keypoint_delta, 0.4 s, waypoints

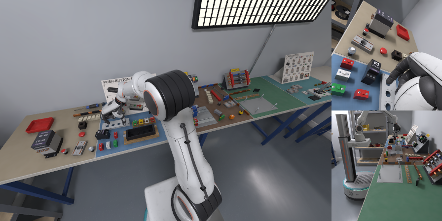R -337 627 510, 1 100 1, -100 1 7, 59, tips 21 11 176, 21 121 178, 8 62 105, -14 57 94, -30 56 85. Base. Head -19 45. Camera 1587, 0 71 71, 100 0 0

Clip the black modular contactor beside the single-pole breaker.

R391502471497501513498499486t500500500i500500500m500500500r500500499l500500499 B500500500 E501500
